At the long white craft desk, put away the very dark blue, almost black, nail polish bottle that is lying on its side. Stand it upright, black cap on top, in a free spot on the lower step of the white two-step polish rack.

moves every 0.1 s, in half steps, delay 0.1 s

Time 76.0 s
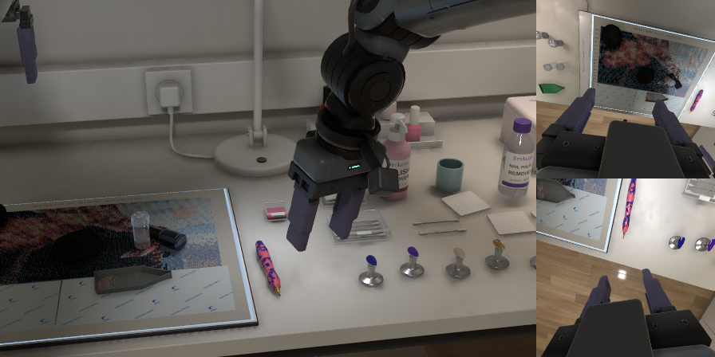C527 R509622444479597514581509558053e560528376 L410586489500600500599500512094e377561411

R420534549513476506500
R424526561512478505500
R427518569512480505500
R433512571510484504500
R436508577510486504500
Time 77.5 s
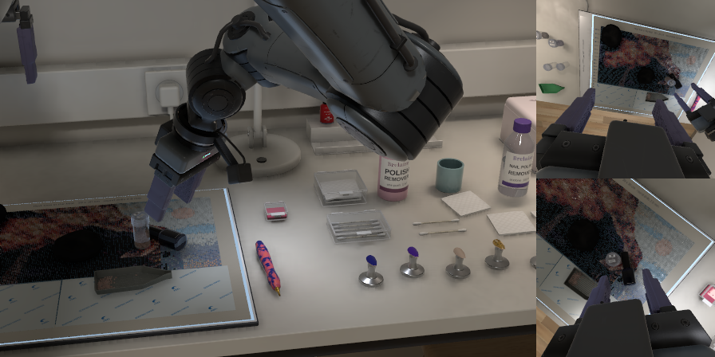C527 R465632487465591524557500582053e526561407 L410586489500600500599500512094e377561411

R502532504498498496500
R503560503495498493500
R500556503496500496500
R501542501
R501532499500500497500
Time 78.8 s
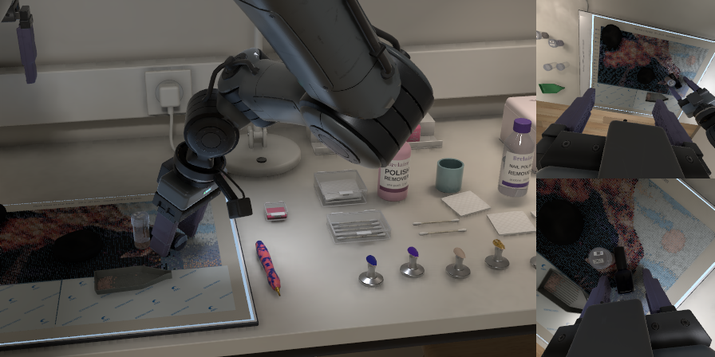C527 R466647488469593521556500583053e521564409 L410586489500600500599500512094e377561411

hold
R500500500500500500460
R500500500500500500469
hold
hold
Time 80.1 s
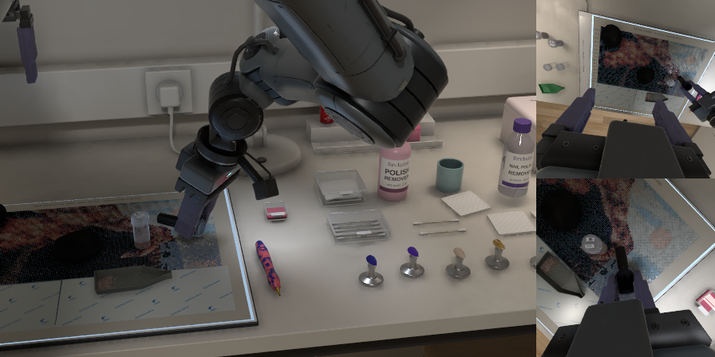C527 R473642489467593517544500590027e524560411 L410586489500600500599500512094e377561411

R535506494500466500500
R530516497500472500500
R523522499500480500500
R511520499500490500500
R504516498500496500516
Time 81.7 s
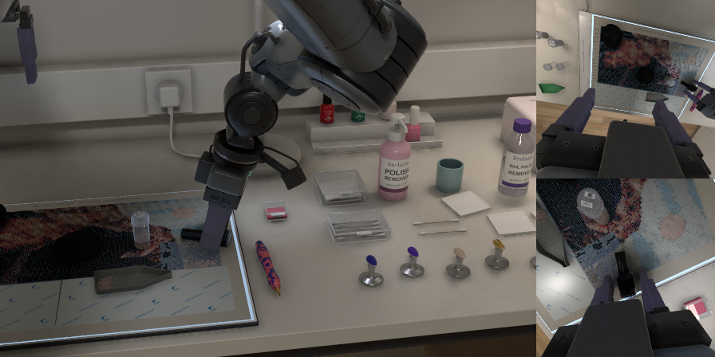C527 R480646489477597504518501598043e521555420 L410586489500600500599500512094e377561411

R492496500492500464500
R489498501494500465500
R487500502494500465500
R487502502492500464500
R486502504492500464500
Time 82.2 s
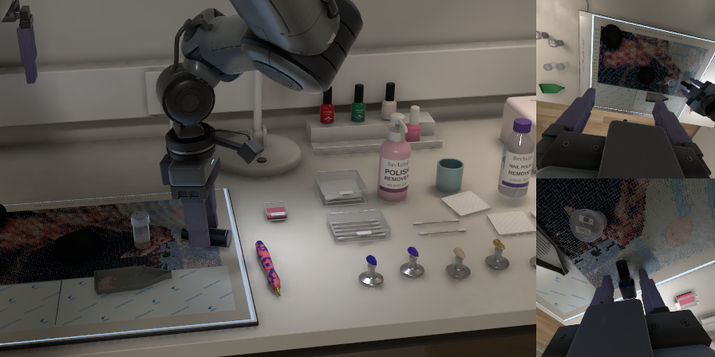C527 R477646489511599498519500598043e507553429 L410586489500600500599500512094e377561411

R486502504491500465500
R489504503493500466500
R490504502496500469500
R494502500496500480500
R499500499
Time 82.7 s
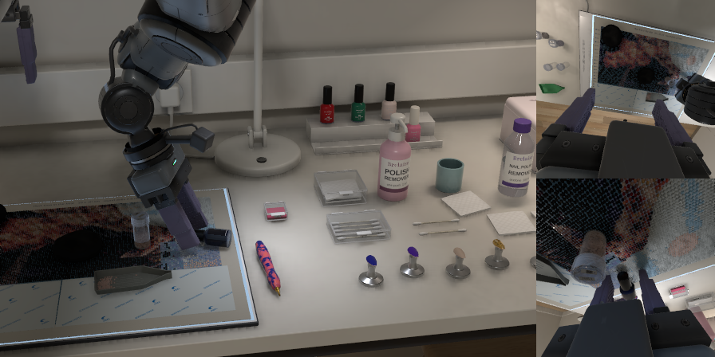C527 R474647490540591493519500598043e482549438 L410586489500600500599500512094e377561411

hold
R501502499500500500460
R499500499500500500460
R499500501500500500460
hold
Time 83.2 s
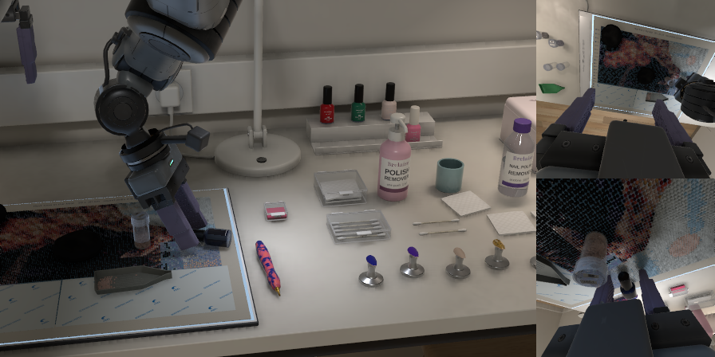C527 R474646490542591492519500598043e479548439 L410586489500600500599500512094e377561411

R500500500
R499500499500500500464
hold
R500500500
hold
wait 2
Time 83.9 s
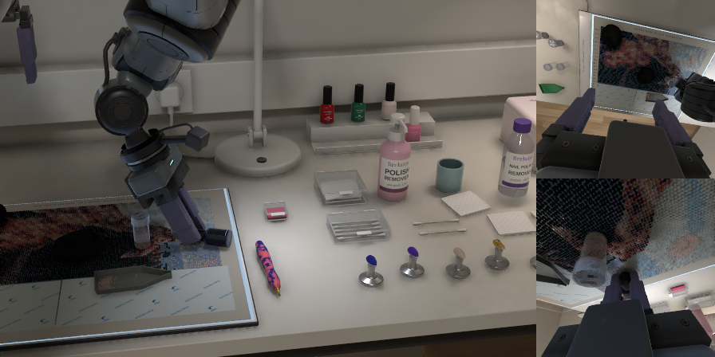C527 R474646490542591492519500598017e479548439 L410586489500600500599500512094e377561411

hold
R494490503513506506500
R488478505528510514500
R489480503531512517500
R483486507529512518500
R483490509529512521500
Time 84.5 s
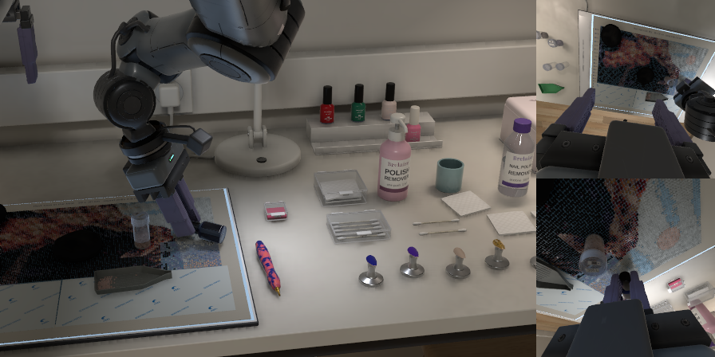C527 R471643491532595507527484595017e494553434 L410586489500600500599500512094e377561411

R492490512528512523500
R504488514528514523500
R511484515527514524500
R521478516527512524500
R531472520525512526500
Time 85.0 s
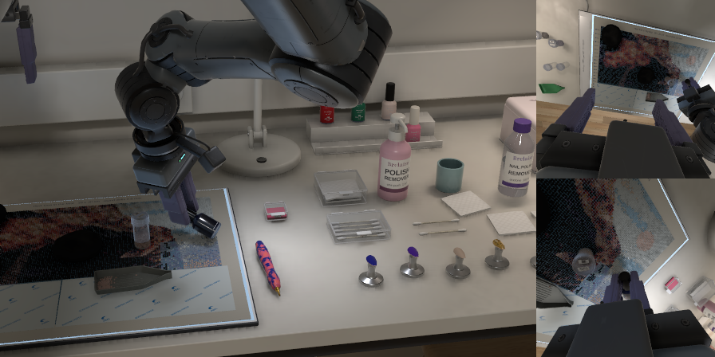C527 R471639495513595529544468584017e514555424 L410586489500600500599500512094e377561411

R539466522524512527500
R546462523526510528500
R554458524524510527500
R559456524523510529500
R564454525521510530500
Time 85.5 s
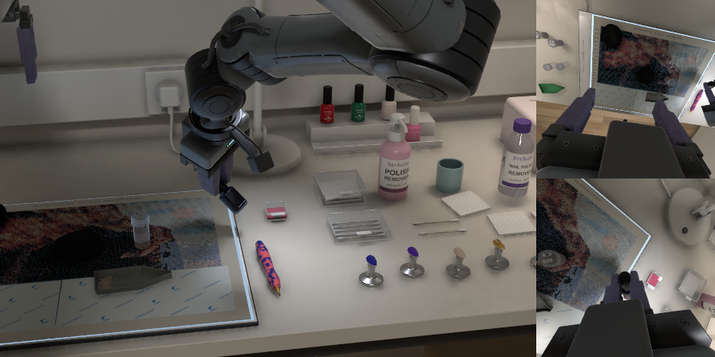C527 R483629501494587549562465570017e535550411 L410586489500600500599500512094e377561411

R568454523521510530500
R571456526520510532500
R569460525519508530500
R546474515512504519500
R517490505
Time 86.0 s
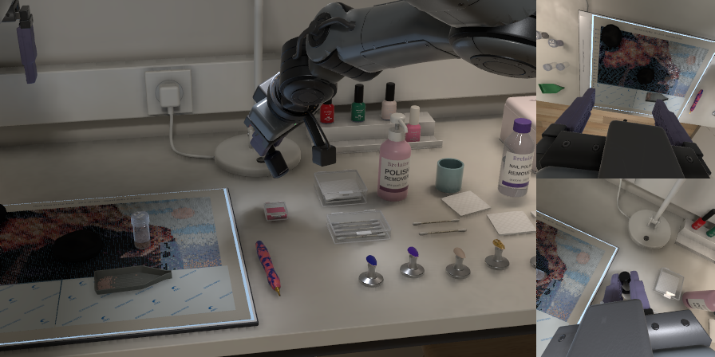C527 R502617508476572565576473559017e549540399 L410586489500600500599500512094e377561411

hold
hold
hold
hold
B501499500
B502498501
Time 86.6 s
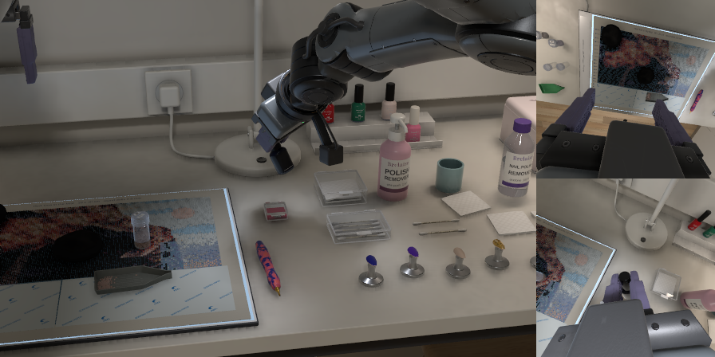C527 R502616508475571566577473558017e550539398 L410586489500600500599500512094e377561411

B504497501
B505496502
B505495502
R500500500 B506494502
B507494502
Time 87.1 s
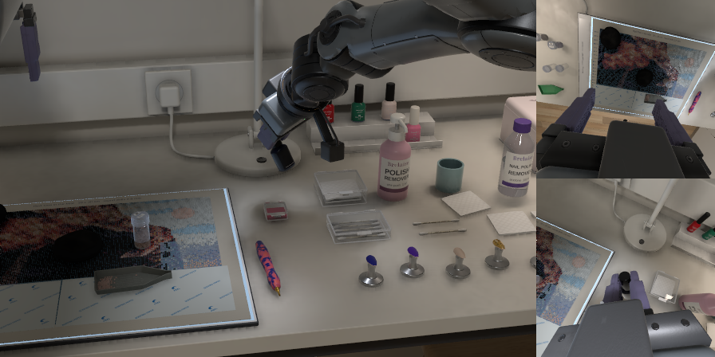C527 R503616511475571565576473559017e551539401 L411586492500600500599500512094e378561413

B507494503
B507494503
B507493502
B507493502
B507494503
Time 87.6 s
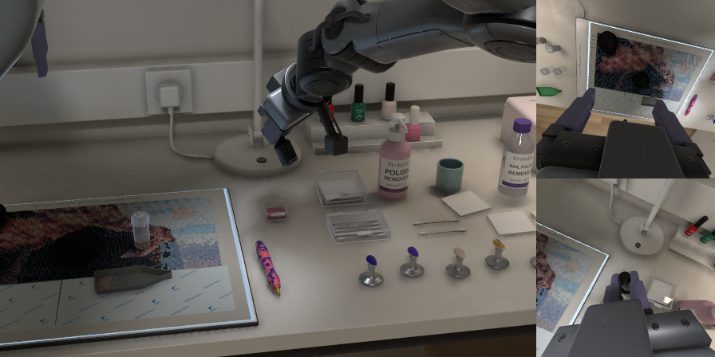C527 R505616516474571565576473559017e555539408 L413586496500600500599500513094e381561418

B506494503
B506495502
B505496501
B504497501
B503497501
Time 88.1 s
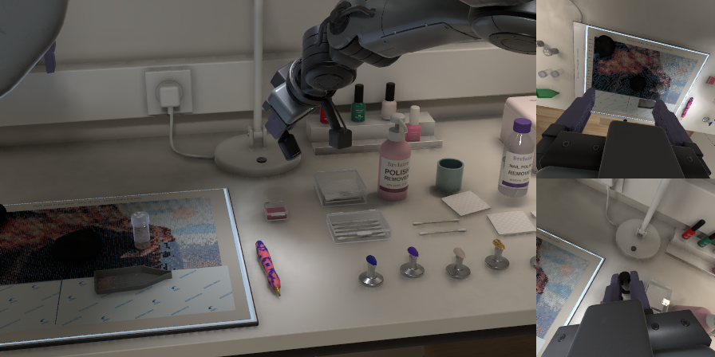C527 R506616520474571565575473560017e556539412 L414586500500600500599500514094e383561421

hold
hold
B501499500
B502498501
B503497501
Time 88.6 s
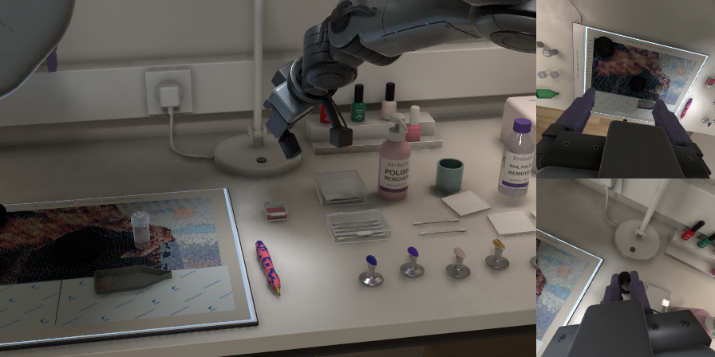C527 R506617521473571565575473560017e557539413 L415586500500600500599500514094e384561422

B504497502
B505496502
B506495502
B506494502
B507493502
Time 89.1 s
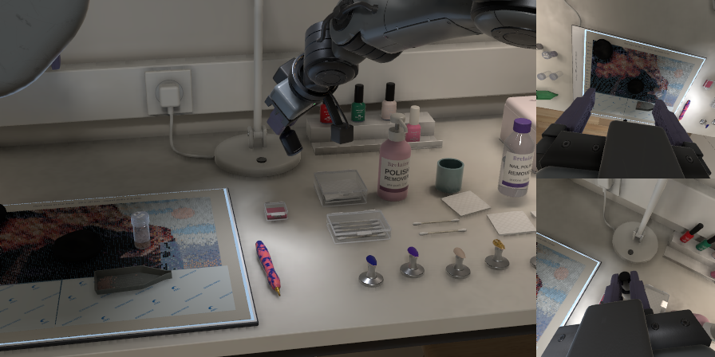C527 R507616525473571565575473561017e559539417 L416586504500600500599500515094e385561425

B507493503
B507494503
B507494502
B507494502
B507494502
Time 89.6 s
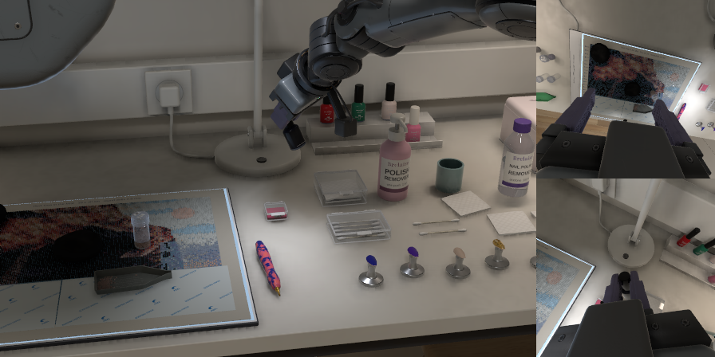C527 R509616530472571564574473561017e561539422 L417586507500600500599500516094e387561428

B506494502
B505495502
B504496502
B503497501
B502498501
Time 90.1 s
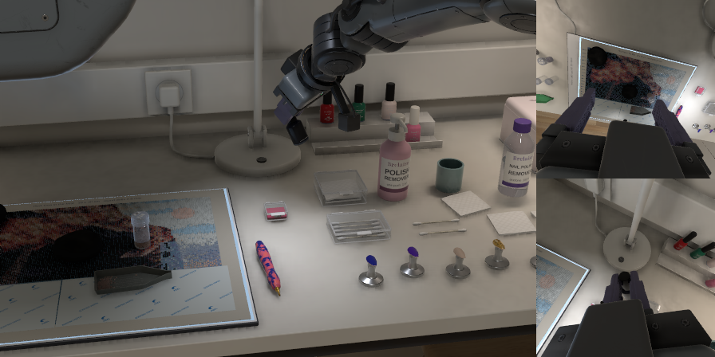C527 R510616534472571564574473562017e563539427 L419586511500600500599500516094e389561431

hold
B501500500
B502499500
B503498501
B503497502
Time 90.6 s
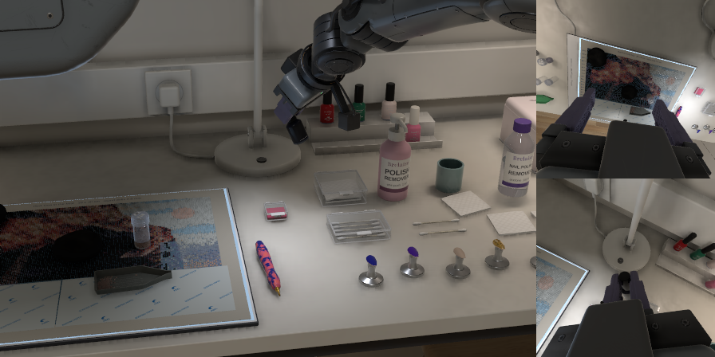C527 R510617535472571564574473562017e563539428 L419586512500600500599500517094e390561432

B504495502
B506494502
B507494502
B507494502
B507494502
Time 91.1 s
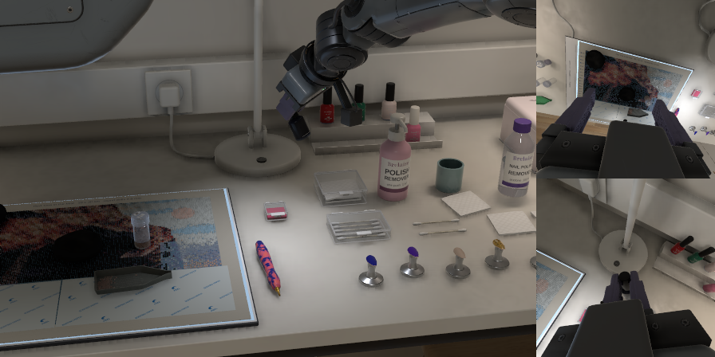C527 R511616539471571564573473563017e565539433 L420586515500600500598500517094e392561436

B507494502
B507494503
B507493503
B507493502
B506494502
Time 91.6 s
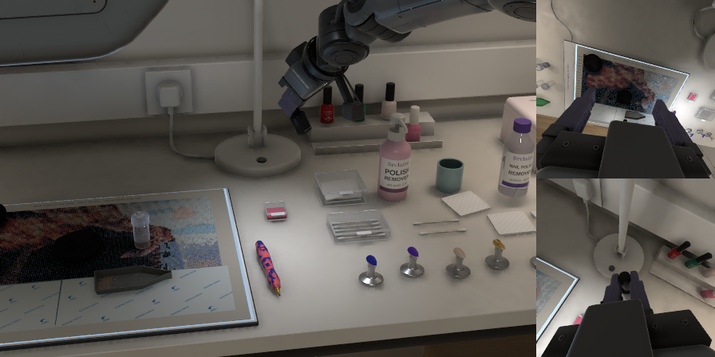C527 R512616545471571564573473563017e568539439 L422586520500600500598500518094e394561440

B505496502
B505496502
B504497501
B502498501
hold
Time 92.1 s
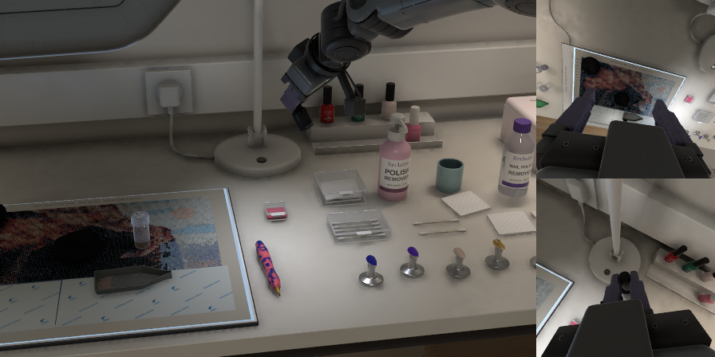C527 R513616548470571564572473564017e569539442 L423586523500600500598500519094e395561442

B501499500
hold
B502498501
B503497502
B505496502
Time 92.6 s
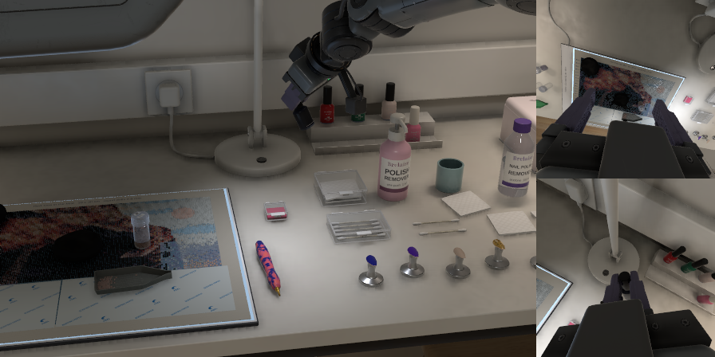C527 R513617549470571563572473564017e569539444 L423586523500600500598500519094e396561443

B506495502
B506494502
B506494502
B507494502
B508493502
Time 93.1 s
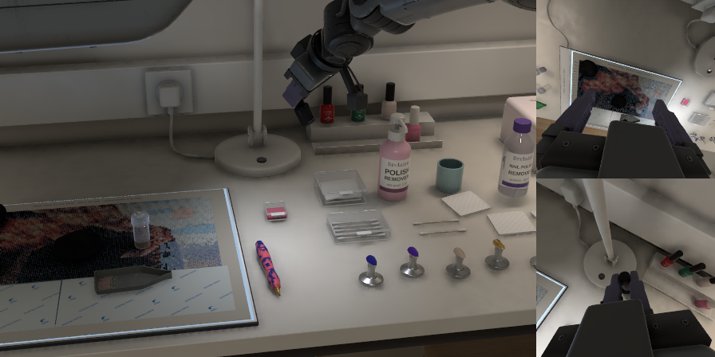C527 R514616553470571563572473565017e571539448 L424586526500600500598500520094e398561446

B508493503
B507494503
B506494502
B506494502
B506495502
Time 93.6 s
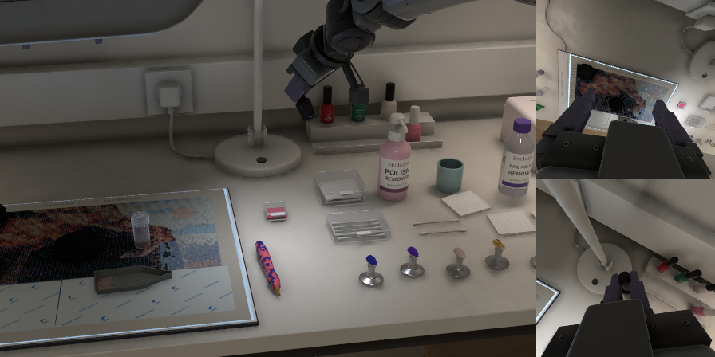C527 R515616558469571563571473565017e573539453 L425586531500600500598500521094e400561450

B505496502
B504496502
B503497501
hold
hold
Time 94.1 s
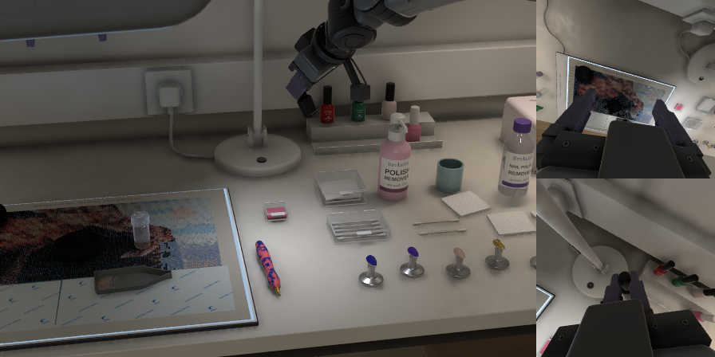C527 R516616562469571563571473566017e575539457 L427586534500600500598500522094e401561453

B502499501
B504497501
B505495502
B506494502
B504495502
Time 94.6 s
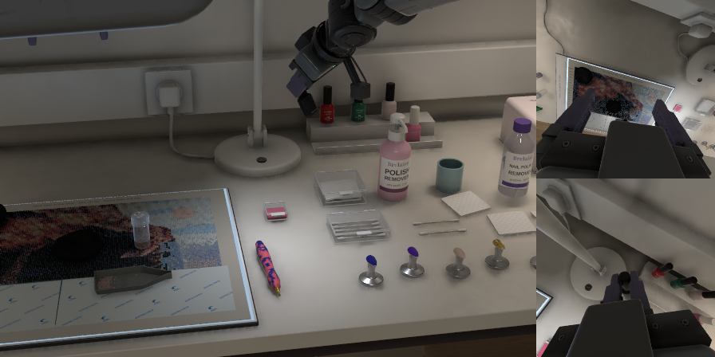C527 R517616564468571563570473566017e576539460 L427586536500600500598500522094e402561455

B501497501
hold
hold
hold
hold
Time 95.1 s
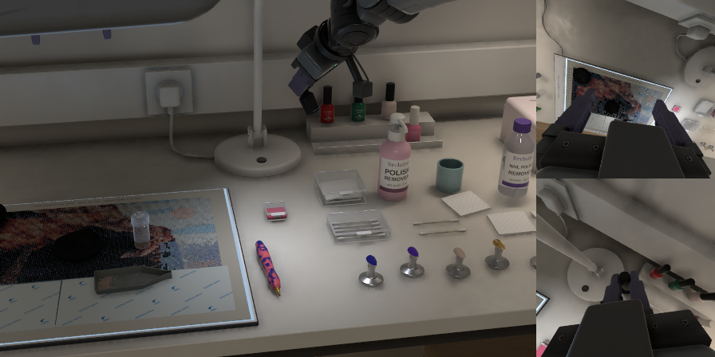C527 R517616565468571562570473566017e576539461 L428586537500600500598500522094e403561455

hold
R535486515506502516500
R566474529511506530500
R583476533512506535500
R577490533511504536500
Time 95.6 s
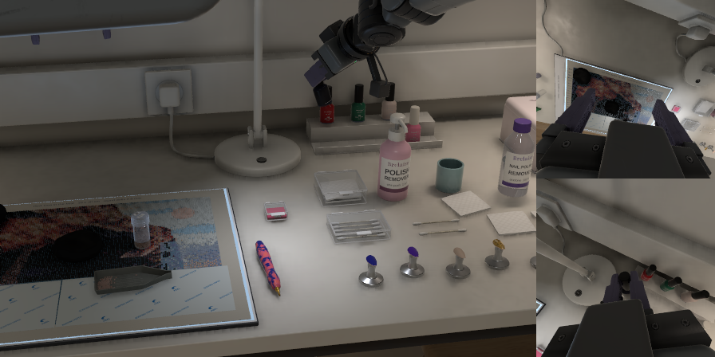C527 R527613569460563567575481563017e578538459 L428586537500600500598500522094e403561455

R571520528511504536500
R562546525511504533500
R540562515509502525500
R519562507505502514500
R507538502
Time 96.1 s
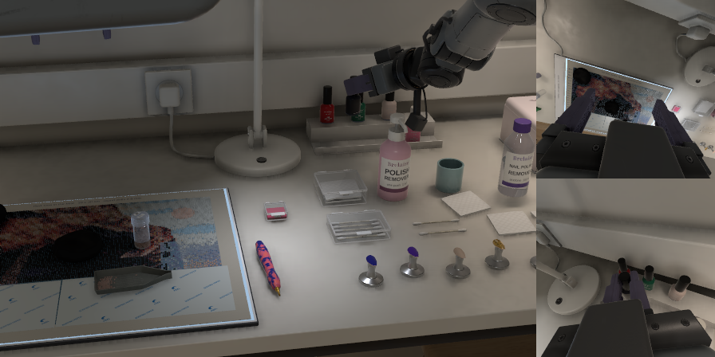C527 R542624576445542572580500560017e569549462 L428586537500600500598500522094e403561455

hold
hold
R500500500
hold
R499514501
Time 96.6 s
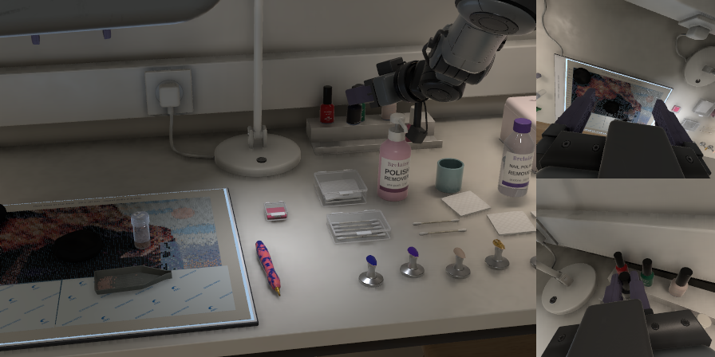C527 R543626576446542573580500560017e568550463 L428586537500600500598500522094e403561455

R500538500499500501500
R497546500
R497538500
R500526500
R501518501
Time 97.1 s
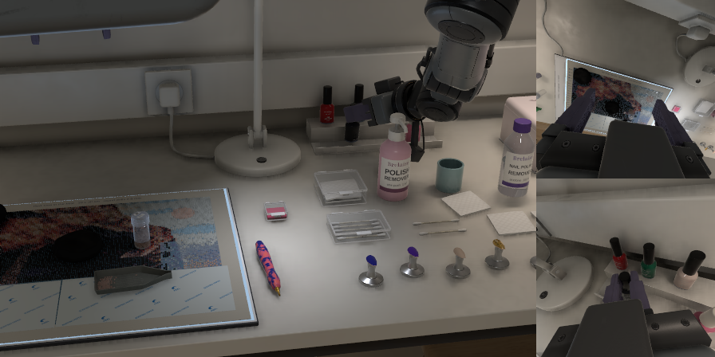C527 R542635576445542572580501560017e560554467 L428586537500600500598500522094e403561455

R501512501
R500508500
R500506500500500500516
hold
hold
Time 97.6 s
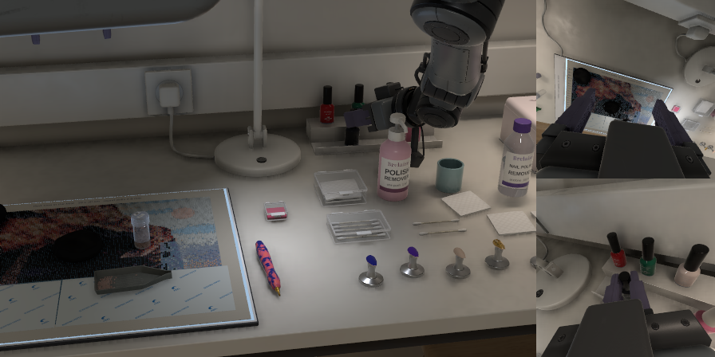C527 R542637576445542572580501560017e557555470 L428586537500600500598500522094e403561455

hold
hold
hold
hold
hold
R501500499
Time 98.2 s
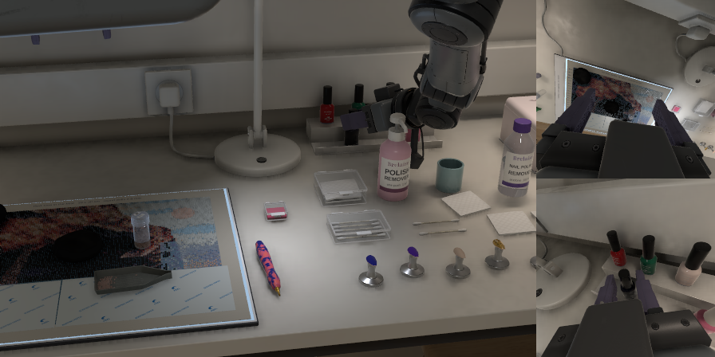C527 R542638576445542572580500560033e556555470 L428586537500600500598500522094e403561455

hold
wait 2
R508480488
R518456476
R532436464
R531424459500500500537
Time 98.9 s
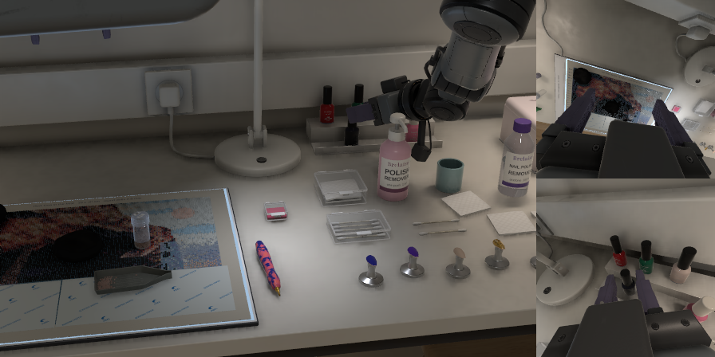C527 R546629571446542573580500560033e569551460 L428586537500600500598500522094e403561455

R531418456e577436436
R529422458
R516452475
R502486493
hold
